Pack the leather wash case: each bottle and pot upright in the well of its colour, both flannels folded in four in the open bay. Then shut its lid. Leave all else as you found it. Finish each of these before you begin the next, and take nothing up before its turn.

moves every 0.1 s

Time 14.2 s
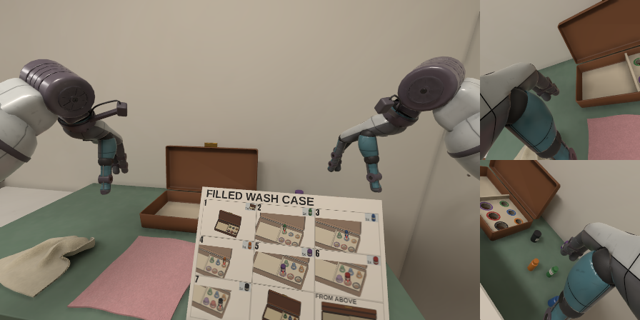C518 R579547377500600500474500597119t521486652i530630654m506630655e656559290 L418550378500600499526499404119t522514652i530370654m506370654e366550271 E485517

hold
R500498500 L500498500
R500493500e498498502 L500493500e505503503
R500487499e496495503 L500487499e508502505
R500481499e496489502 L501481499e509497505
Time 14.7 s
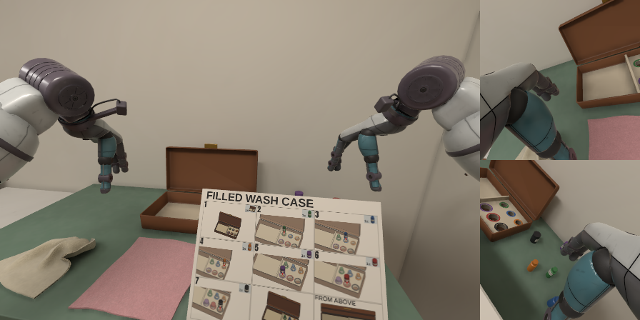C518 R579547377500600500474500597119t521486652i530630654m506630655e655561291 L418549379500600500526500403119t522514652i530370654m506370654e367553273 E485517

R500478499e495486503 L500477499e509491505
R501472500501500500500e494483505 L500471500e510487506
R500474500e494484505 L500475500e509487505
R500477500e495484504 L500477500e507486503
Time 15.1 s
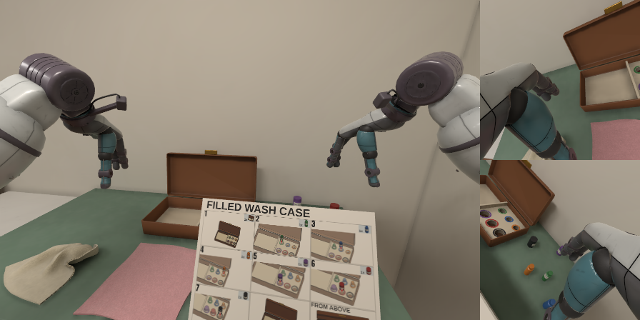C518 R578544379499600501474499597119t521486652i530630654m506630655e653562295 L417547380500600499526499403119t522514652i530370654m506370654e370557277 E485517

R499480500e496484502 L500480500501500501500e506486501
R500479500e497482501 L500479500e505484500
R500478500e497480501 L500478500e506483501
R500477500e497480501 L500477500e506482502
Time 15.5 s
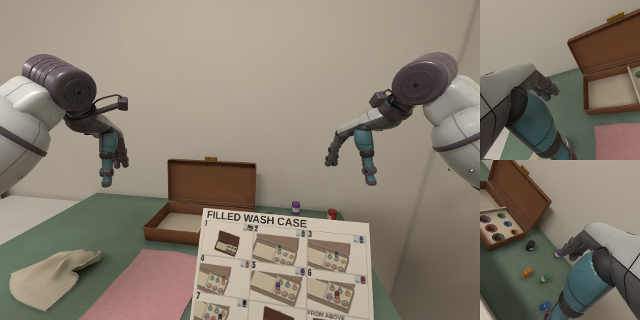C518 R578545381499600501474499597119t521486652i530630654m506630655e651564298 L416547382499600500526501403119t522514652i530370654m506370654e372559279 E485517

R500478500e497480501 L500478500e506482501
R500477500e498479500 L500478500e506481501
R500477500e498479500 L500476500e506481501
R500476500e497480501 L500475500e506481501
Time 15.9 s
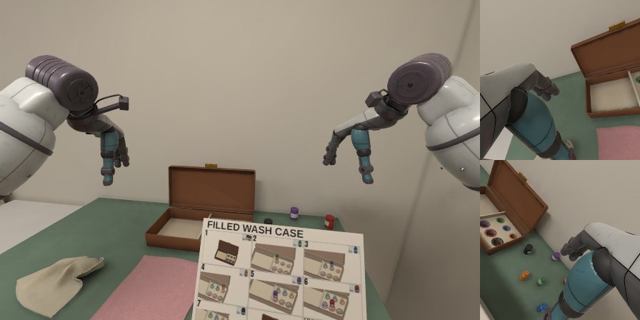C518 R577544383499600501474499597119t521486652i530630654m506630655e649564300 L416547384499600500526501403119t522514652i530370654m506370654e374560282 E485517

R500479500e498481499 L500479500e505482500
R500479500e499480498 L500479500e505481499
R500478500e498479498 L500478500e506481499
R500476500e498478499 L500476500e507480499
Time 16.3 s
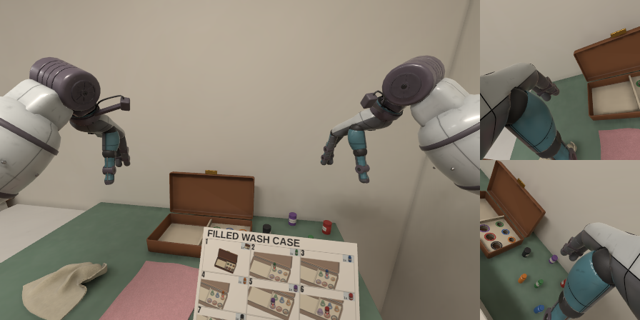C518 R576545386499600501474499596119t521486652i530630654m506630655e647566303 L415547387499600500526501403119t522514652i530370654m506370654e375563285 E485517

R500478500e498479498 L500478500e507481499
R500480500e498480497 L500481500e507483498
R500482500e498480496 L500483500e508484497
R500486500e500481493 L500487501e508486496
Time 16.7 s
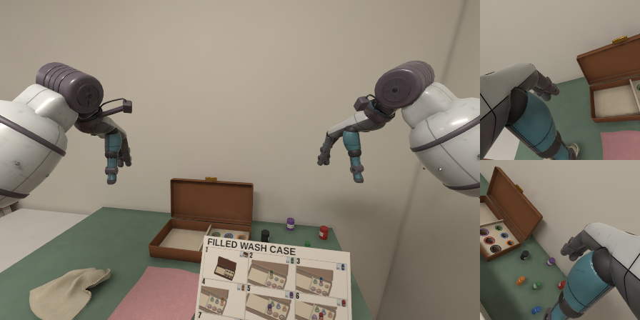C518 R575547390499600501474499597119t521486652i530630654m506630655e645568306 L414549391499600500526501403119t522514652i530370654m506370654e377566288 E485517

R500494501e499489495 L500496501499500500500e509494498
R500500502499500500500 L500502501e507502500
R499503502 L500505501e504505502
L500501501500500500500
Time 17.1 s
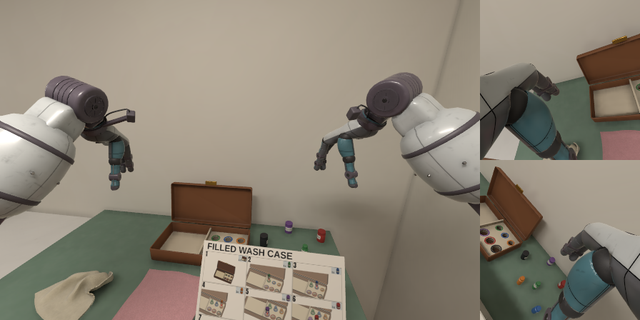C518 R574552393499600500474500597119t521486652i530630654m506630655e644571307 L413555394500600499526499403119t522514652i530370654m506370654e379571290 E485517

hold
hold
hold
B501501499
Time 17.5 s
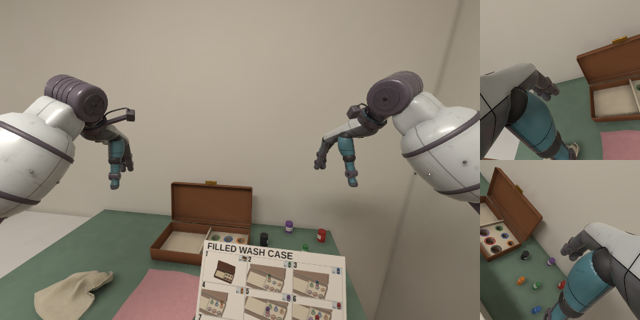C518 R574551392499600500474500597119t521486652i530630654m506630655e644571308 L413554394500600499526500403119t522514652i530370654m506370654e379571290 E485517

B504505497
B509510493
B514516489
B518522485
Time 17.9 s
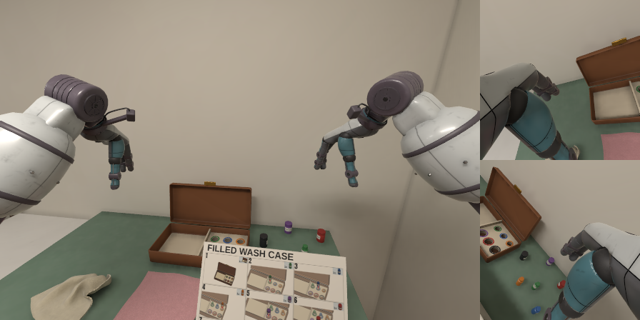C517 R574551392499600500474500597119t521486652i530630654m506630655e644571308 L413554394499600500526500403119t522514652i530370654m506370654e378571290 E485517

B522527482
B526531479
B529533477
B531536475
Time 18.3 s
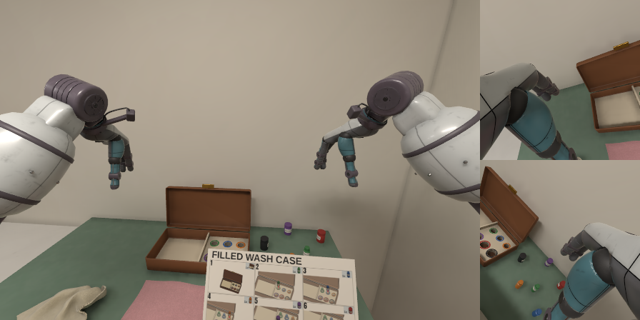C518 R574551392499600500474500597119t521486652i530630654m506630655e644571308 L413554394500600500526500403119t522514652i530370654m506370654e379571290 E485517

B533537474
B534538473
B534538473
B532538474
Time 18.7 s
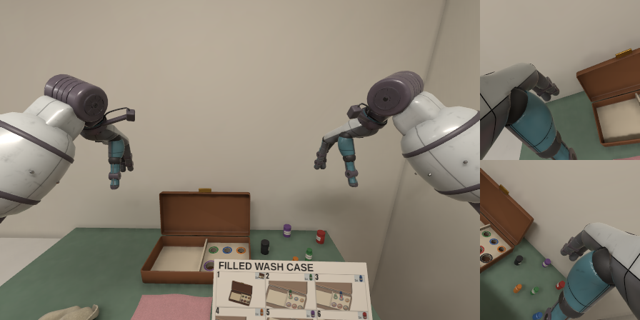C518 R574551392499600500474500597119t521486652i530630654m506630655e643571307 L413554394500600499526500403119t522514652i530370654m506370654e378571292 E485517

B531536475
B528533477
B525529480
B522525483
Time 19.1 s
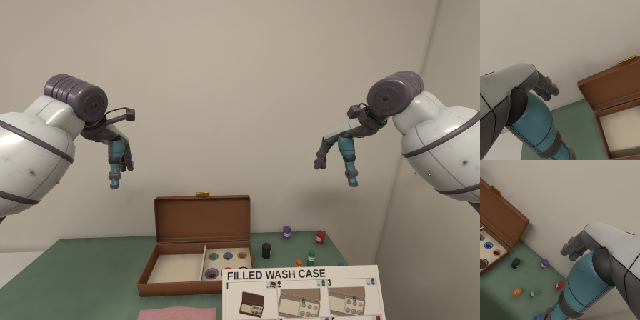C518 R574551392500600500474500597119t521486652i530630654m506630655e645571307 L414554394500600499526499403119t522514652i530370654m506370654e380571290 E485517

R502500499 B518521486
B513516489
B508510493
hold
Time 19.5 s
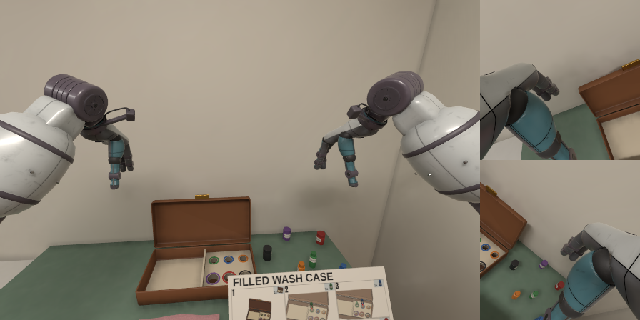C518 R574551392500600500474500597119t521486652i530630654m506630655e645571307 L414554394500600499526499403119t522514652i530370654m506370654e380571290 E485517

hold
hold
hold
hold
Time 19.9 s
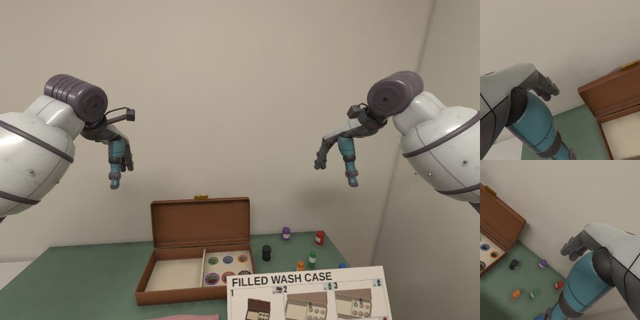C518 R574551392499600500474500597119t521486652i530630654m506630655e644571307 L413554394499600500526500403119t522514652i530370654m506370654e379571290 E485517

hold
hold
hold
hold
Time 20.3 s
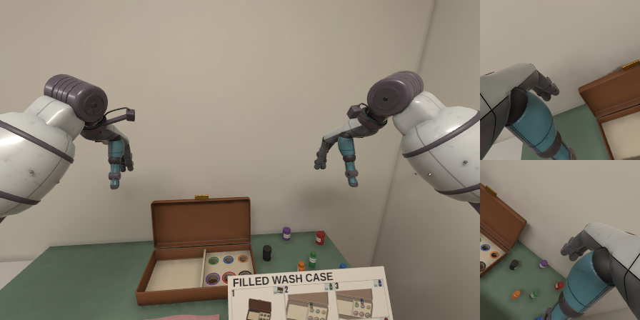C518 R574551392500600500474500597119t521486652i530630654m506630655e644571307 L413554394500600499526500403119t522514652i530370654m506370654e379571290 E485517

E499502
E495519
E488548
E480580
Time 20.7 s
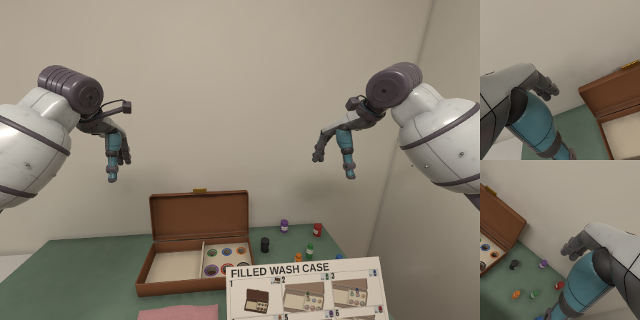C519 R573551393499600500473500596119t521486652i530630654m506630655e644570309 L412553393500600499527500404119t522514652i530370654m506370654e379570289 E484519

E475601
E474602
E480581
hold
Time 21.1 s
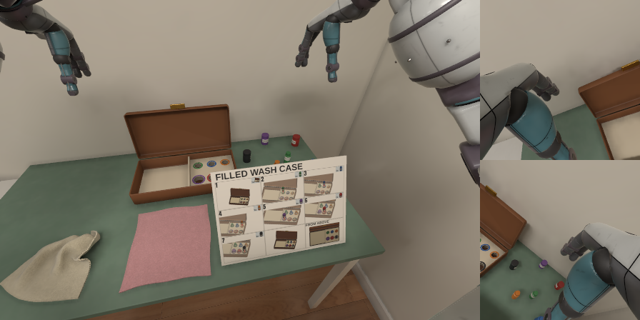C544 R556541403499600500463500593119t521486652i530630654m506630655e634561326 L395544387500600499537500407119t522514652i530370654m506370654e373561280 E478543

hold
hold
hold
hold
hold
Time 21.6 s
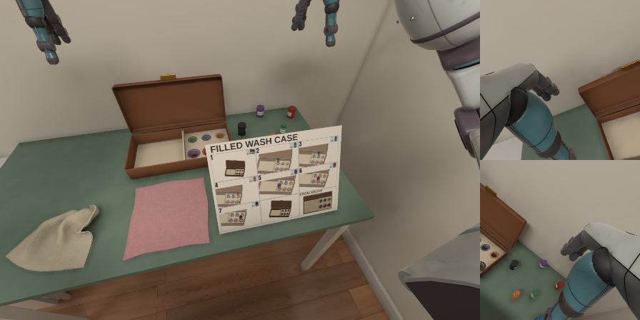C548 R552540405499600500462500592119t521486652i530630654m506630655e633560330 L393543386500600499538500408119t522514652i530370654m506370654e372559278 E477548

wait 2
R498501501
R496503502500499500500
R493505503500498500500e500497501
R490507505500497500500e500495501
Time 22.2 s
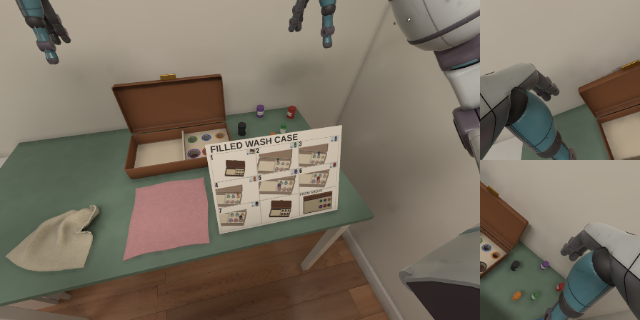C548 R550541406500600500460500592119t521486652i530630654m506630655e632559330 L393543386500600499538500408119t522514652i530370654m506370654e372559278 E477548

R487509506500497500500e500494501
R484511507500496500500e499494502
R482514508499496500500e499494502
R480517509499495500500e498494503
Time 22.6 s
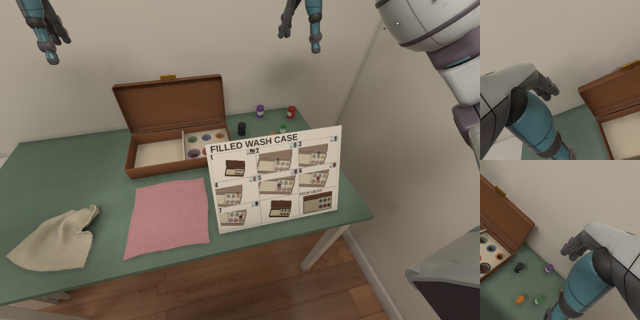C548 R544546409500600499455501589119t521486652i530630654m506630655e632557331 L393543386500600499538500408119t522514652i530370654m506370654e372560278 E477548

R479518510500495501500e499492502
R479523511500494501500e500492502
R478524511500494501500e500491502 L500500500
R478528511499494501500e499490503
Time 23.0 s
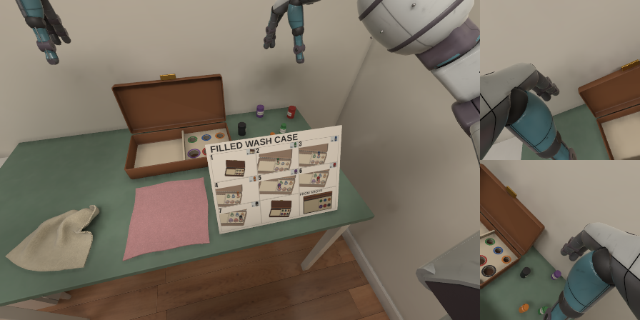C548 R535555413500600498448502585119t521486652i530630654m506630655e631554333 L393543386500600499538500408119t522514652i530370654m506370654e372559278 E477548

R479529512499495501500e499489502
R480532512499495501500e499490502
R482534512499496501500e501488501
R485538512499496502500e501489501
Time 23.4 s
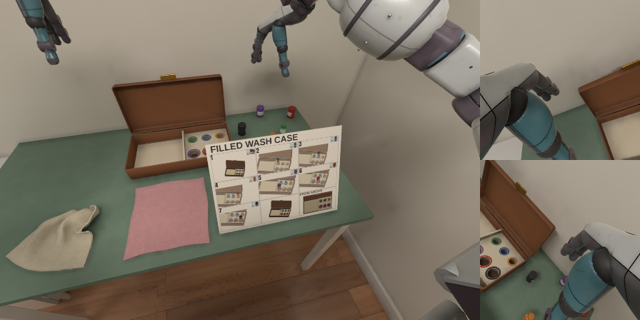C548 R527568418501600496442504582119t521486652i530630654m506630655e630549334 L393543386500600499538500408119t522514652i530370654m506370654e372559278 E477548

R489538512499496502500e502489500
R492539512e503487499
R497541512500498501500e503487499
R500541513500498502500e502490499
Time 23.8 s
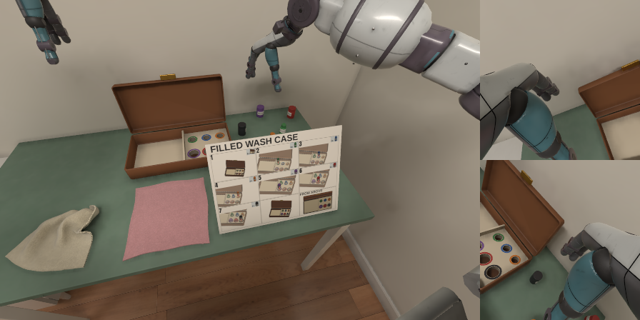C548 R524584423500600495439504579119t521486652i530630654m506630655e630544334 L393543386500600499538500408119t522514652i530370654m506370654e372559278 E477548

R505541513e503490498
R509541513e502489499
R513540513500501501500e503488498
R515538512501501501500e503489498
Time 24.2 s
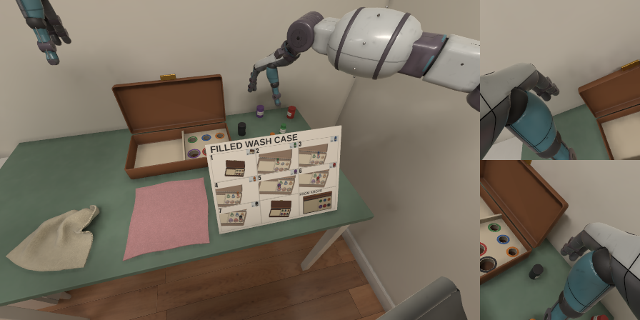C548 R528601428499600494438504579119t521486652i530630654m506630655e630540334 L393543386500600499538500408119t522514652i530370654m506370654e372560278 E477548

R519536512501502501500e504489497
R522535511501502501500e505491496
R525532511502502501500e505492497
R525529510502502500500e504491497
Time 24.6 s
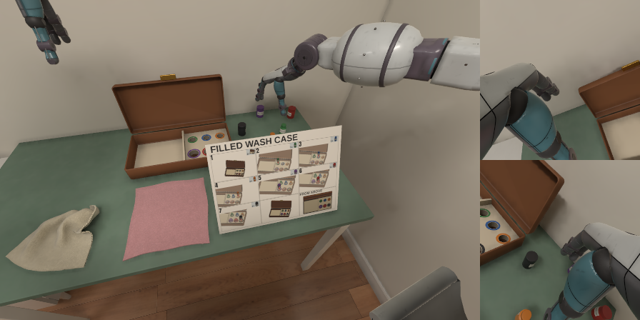C548 R536612432497600496440502580119t521486652i530630654m506630655e632536333 L393543386500600500538500408119t522514652i530370654m506370654e372559278 E477548

R527528509502503500500e504492497
R526522510503503500500e504490496
R527523507502503500500e503492497
R525519507502503500500e503493497
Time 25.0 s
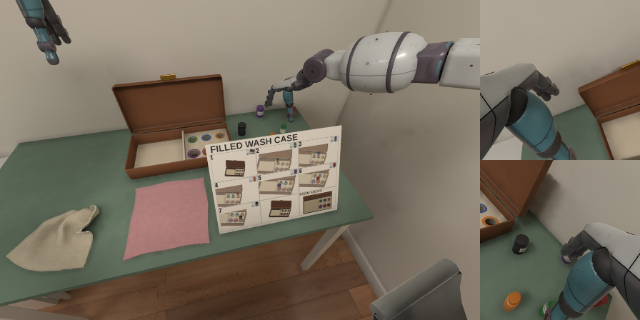C548 R548624436497600499444500583119t521486652i530630654m506630654e633533332 L393543386500600500538500408119t522514652i530370654m506370654e372560278 E477548

R524516507502502499500e503494497
R521515505502502499500e503498498
R519511505e502496498
R515508504501502500500e502497498
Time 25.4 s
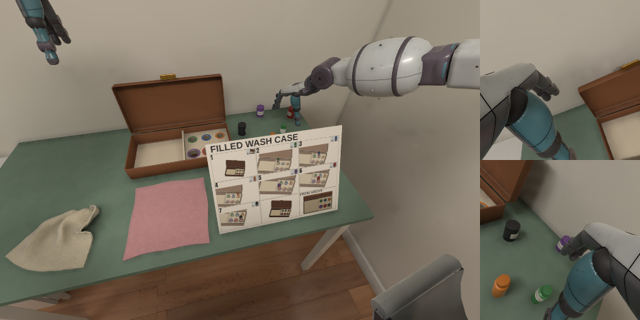C548 R556629438498600501445498584119t521486652i530630654m506630654e634531331 L393543386500600499538500408119t522514652i530370654m506370654e372560278 E477548

R511505503e501497499
R508506500501501499500e501498499
hold
hold
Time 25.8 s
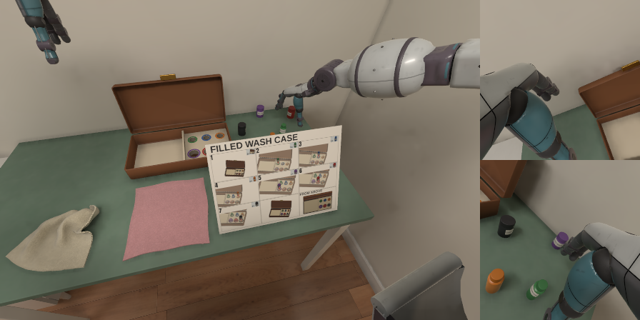C548 R559630439498600502447497585119t521486652i530630654m506630654e635530331 L393542386500600500538500408119t522514652i530370654m506370654e372559278 E477548

hold
R500501500
hold
Rt500501500i500499500m500499500
Rt500504501i500496501m500495500
Rt500507501i500493501m500492500
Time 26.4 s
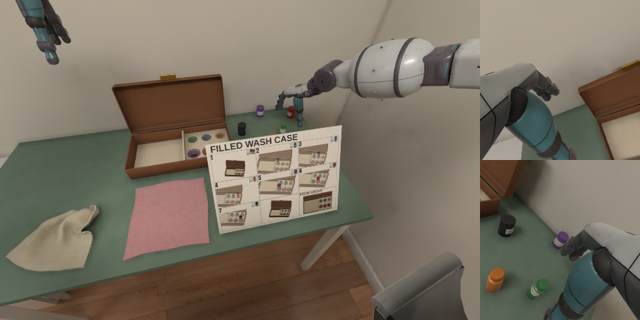C548 R559630439499600502447497584119t521487652i530628654m506630654e635530331 L393543386500600499538500408119t522514652i530370654m506370654e372559278 E477548

Rt500510501i500491501m500490500
Rt500511500i500490500m500490500
Rt500511500i500490500m500489500
Rt500510500i500490500m500489500
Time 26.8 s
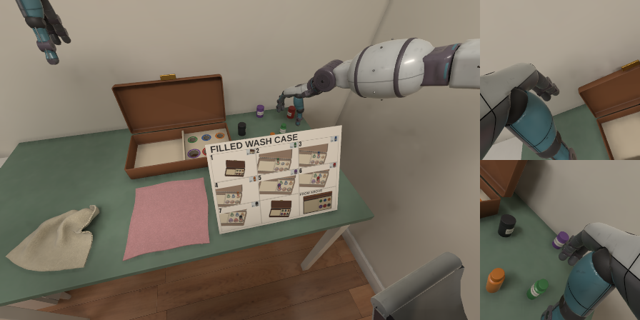C548 R559630439499600502447497584092t522502653i530614655m506615654e635530331 L393543386500600499538500408119t522514652i530370654m506370654e372559278 E477548

Rt500510500i500490500m500489500
Rt500511500i500490500m500490500
Rt500511500i500490500m500490500
Rt500510500i500489500m500489500
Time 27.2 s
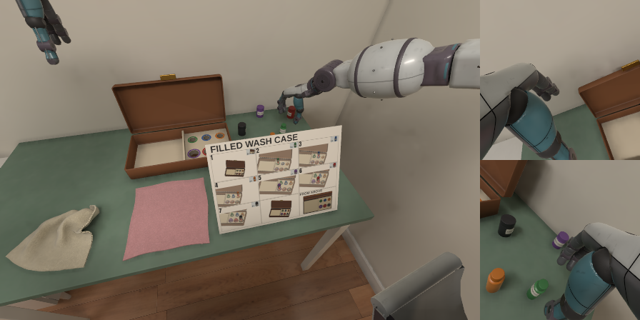C548 R559630439499600502447497584069t522513653i530603655m506603654e635530331 L393543386500600499538500408119t522514652i530370654m506370654e372559278 E477548

Rt500509500i500489500m500489500
Rt500508500i500495500m500495500
Rt500502500i500496500m500496500
Rt500502500
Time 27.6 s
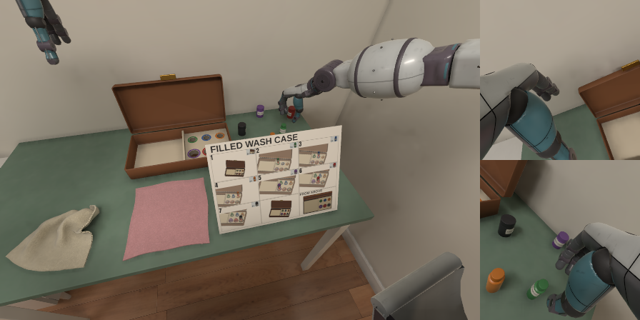C548 R559630439499600502447497584047t522524653i530592655m506592654e635530331 L393543386500600499538500408119t522514652i530370654m506370654e372559278 E477548

Rt500504499i500495499
Rt499500500i500499500
Rt500501500i500501500
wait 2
R496509497e500506500
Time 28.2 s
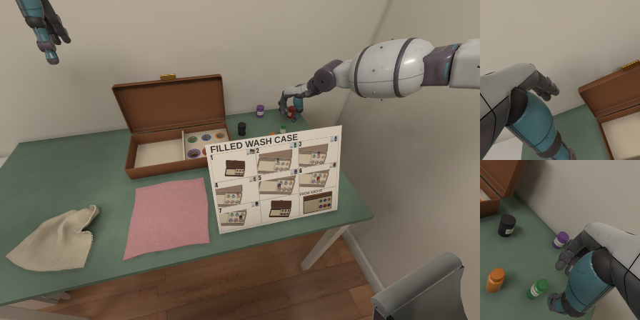C548 R559630439499600502447497584044t521526653i530590655m506590654e635530331 L393543386500600499538500408119t522514652i530370654m506370654e372559278 E477548

R492518494499500500500e499512501
R491528493e497517503
R493530496e497520503
R497529498
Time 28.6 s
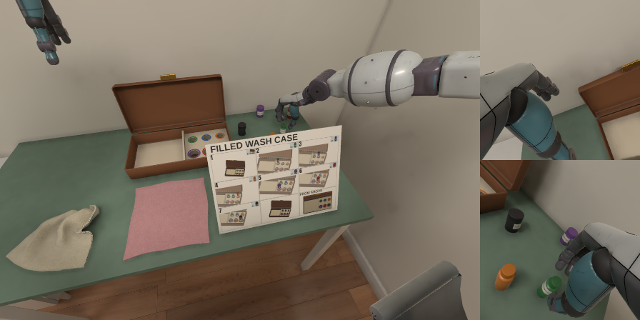C548 R556640437499600501447498584044t521526653i530590655m506590654e633536332 L393543386500600499538500408119t522514652i530370654m506370654e372559278 E477548

R500524499
R500514500
hold
hold
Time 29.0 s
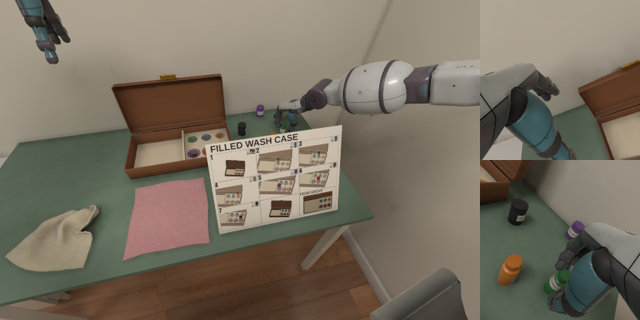C548 R555646436499600501447498584044t521526653i530590655m506590654e632539333 L393542386500600499538500408119t522514652i530370654m506370654e372559278 E477548

hold
hold
Rt500503500i500496500m500497500
Rt500506500i500492500m500493500
Rt500509500i500490500m500490500
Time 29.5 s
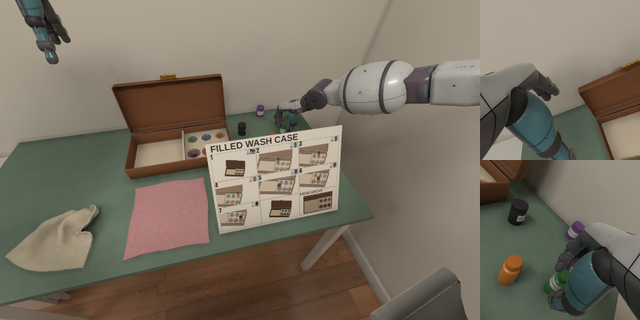C548 R556646436499600501447498584037t521529653i530586655m506587655e632539333 L393542386500600499538500408119t522514652i530370654m506370654e372559278 E477548

Rt500511500i500489500m500489500
Rt500510500i500494500m500495500
Rt500503500i500494500m500495500
Rt500502499i500496499m500498499
